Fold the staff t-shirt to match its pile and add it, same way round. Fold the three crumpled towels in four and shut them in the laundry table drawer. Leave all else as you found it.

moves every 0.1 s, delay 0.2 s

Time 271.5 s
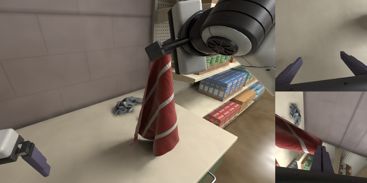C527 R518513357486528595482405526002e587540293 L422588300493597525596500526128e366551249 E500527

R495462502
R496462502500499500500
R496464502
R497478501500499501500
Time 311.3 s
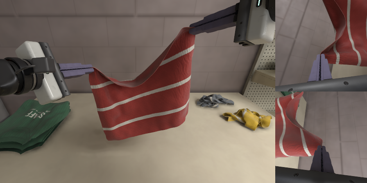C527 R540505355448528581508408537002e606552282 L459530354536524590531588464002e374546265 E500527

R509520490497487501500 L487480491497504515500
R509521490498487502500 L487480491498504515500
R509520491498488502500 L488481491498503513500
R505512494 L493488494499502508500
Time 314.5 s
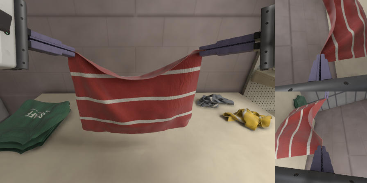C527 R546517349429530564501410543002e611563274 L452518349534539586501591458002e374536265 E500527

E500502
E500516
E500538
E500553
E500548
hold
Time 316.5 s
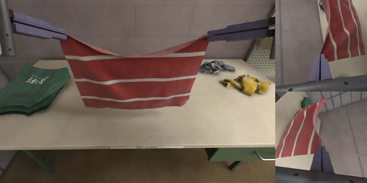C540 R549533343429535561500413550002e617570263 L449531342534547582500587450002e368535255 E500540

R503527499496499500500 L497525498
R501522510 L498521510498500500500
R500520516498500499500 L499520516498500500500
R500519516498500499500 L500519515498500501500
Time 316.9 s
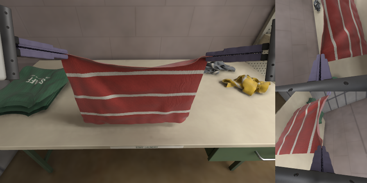C540 R550545342429538559500415553002e617576257 L448542341534551579500584446002e366537251 E500540

R500518515498500500500 L500518514
R500519515 L500518515499500500500
R500518517499501500500 L499519518
R500518519 L500518519499500500500
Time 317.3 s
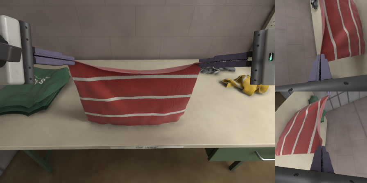C540 R550553349429540558499417556002e615578258 L448550348534553578500583444002e367540254 E500540

R500517521 L500518520
R500518521 L500518520
R500517520499500500500 L499519520
R500517520 L499518520500500500500
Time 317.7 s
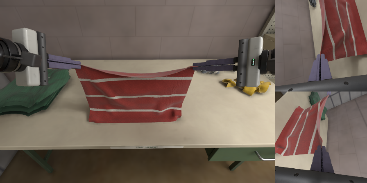C540 R550561358429540558499417556002e611580261 L448558356534554577500582443002e369543258 E500540

R500517520 L499518520
R500518520 L500518520499500500500
R500517520 L500518520
R500517520 L500517520
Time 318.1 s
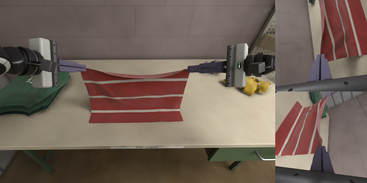C540 R550569366429540557499418557002e607581265 L447567365534554577500582442002e372547263 E500540

R500517520 L499517519
R500516520 L499516519e507505509
R500515520 L500516519e507504509
R500515519 L500515519e508504510
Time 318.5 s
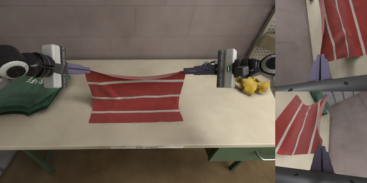C540 R550576375429540557499418557002e602582269 L447574374534555577500582442002e375550267 E500540

R500515519 L500516519
R500515520 L499515520
R500514520 L499516519
R500514520 L500515519
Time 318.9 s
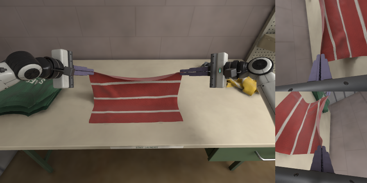C540 R550583384429540557499418557002e598581274 L447581383534554577500582442002e379552272 E500540

R500512518 L500513518
R500509516 L499510516
R501507515 L499509515
R500507515 L500509515
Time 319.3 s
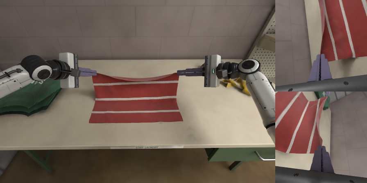C540 R550588392429540557499418557002e592577280 L447587391534554577500582442002e384555276 E500540

R500508516 L499509515
R500507516 L500509515
R501507516 L500509515
R501507515 L499508514
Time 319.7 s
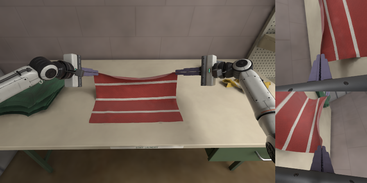C540 R550592399429540557499418557002e588572286 L447592398534554577500582442002e388556280 E500540

R500504509 L499505509
hold
R500500500
hold
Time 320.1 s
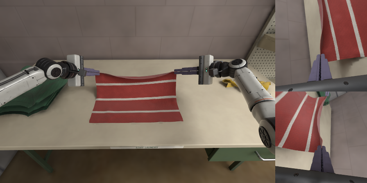C540 R550593403429540557499418557002e584566290 L447594402534554577500582442002e392557282 E500540

hold
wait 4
R501499490498500500500 L500499490499500500500
R501497479497500500500 L500497479497500500500
R500497474497500500500 L500496475497500500500
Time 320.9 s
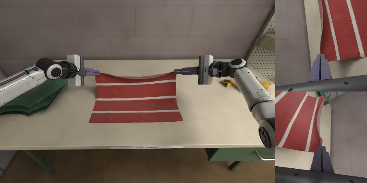C540 R550593402429541558499418557002e585569289 L447594401534554577500582442002e390557281 E500540

R499497474496500500500 L500496476497500499500
R499497475496500500500 L500498477497500499500
R500498476497500500500 L500499476496500500500
R501504477497500501500 L501504478496500500500
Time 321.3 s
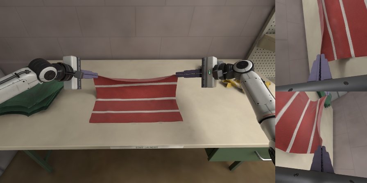C540 R550592391430544556499421562002e593578279 L447592391534557575501579439002e384556276 E500540

R500510479497499501500 L501510480496500500500
R500513480496499500500 L500514481497500500500
R500514480496500500500 L500514480497500500500
R500514480497500500500 L501513480496501500500
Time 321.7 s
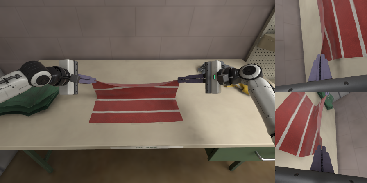C540 R550595382429546554500424565002e597584272 L447595381533561572501576435002e380556271 E500540

R500514481497499500500 L501513480496500500500e493497492
R500513481496499500500 L501514480496500500500
R500513480496500500500 L500514481496500500500
R500514482497500500500 L500515482
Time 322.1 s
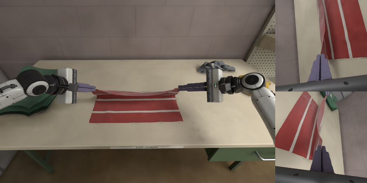C540 R550601373430549551500428569002e600588265 L447601372533565568501572431002e377556267 E500540

R501515484497500500500 L500515483497500500500
R500515484497500500500 L501515484496500500500
R500515484497499500500 L500515484497500500500
R500515484497499501500 L500515484497500500500
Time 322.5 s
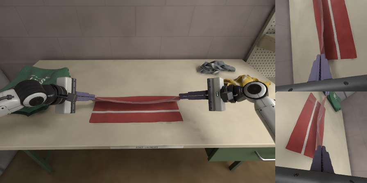C540 R550606366430551549500431572002e602590260 L447606365534567566501570428002e375557264 E500540

R500515484497500501500 L500515484497501500500
R500515484497500500500 L500514484497500500500
R500513485497500499500 L500514485497500500500
R500508491 L501508491
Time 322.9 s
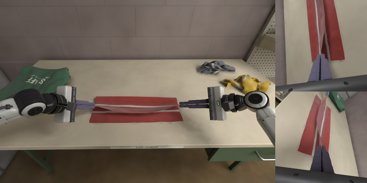C540 R550614358429553546500434575002e604593252 L447614357534571562500566425002e373558260 E500540

hold
L500500500
L500500500
hold
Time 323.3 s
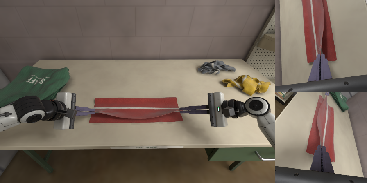C540 R550617355430555545500436577002e605594250 L447617354534572561500564423002e373558259 E500540

R500500499 L500500499
R500501495 L499501495
R501501492500500501500e506499492 L498501490
R501501490 L498501488
R501502490500499500500 L498502488
R501504493 L499505491
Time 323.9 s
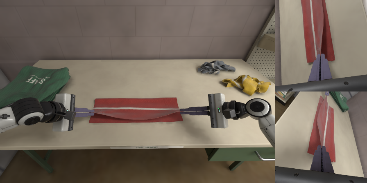C540 R551617352429554545500436577002e606594248 L447617351534572561501564423002e371558257 E500540

R501506495 L500507494
R500507496 L500507496
R500507496 L500507497
L500504498
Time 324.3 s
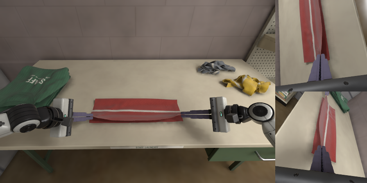C540 R551619349429554545499436577002e607594245 L446619347534572561500564423002e370558255 E500540

hold
L500500500
hold
hold
R500500500500500500514 L500500500500500500514
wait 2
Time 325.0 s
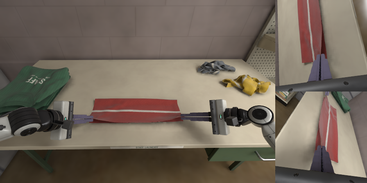C540 R551620348429554545499436577002e607595244 L446621347534572561500564423002e370558255 E500540

hold
hold
hold
hold
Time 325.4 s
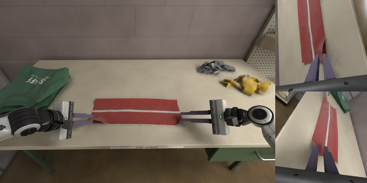C540 R551620348429554545499436577016e607595244 L446621347534572561500564423016e370558255 E500540

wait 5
R505496497 L498494496
R511491494 L495488491
R512488492 L494485489
R511488492 L494485490
R512489493 L494486490
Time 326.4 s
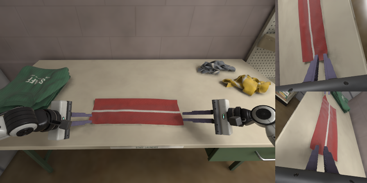C540 R554618347429554545499436577016e609593242 L445617344534572561500564423016e368555252 E500540

R511490493 L495487490
R507493496 L497492494
hold
R500500500
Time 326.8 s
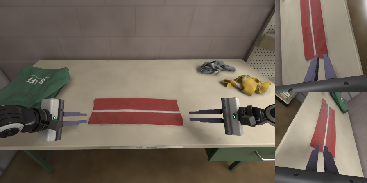C540 R558613344429554545499436577016e613591240 L443611340534572561500564423016e366552248 E500540

hold
hold
hold
R494499504498507497484 L503500505497500499534
R488497508497514495500 L506499509493500499500
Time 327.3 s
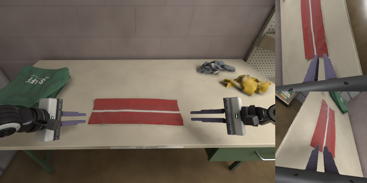C540 R559613343429554545499436577016e613591240 L442611340534572561500564423016e366552248 E500540

R486495509497516494500 L507499511492500499500
R486495509497515494500 L508499511493501499500
R486495509497515494500 L507499510493501499500
R486495509497516494500 L507499510492500499500
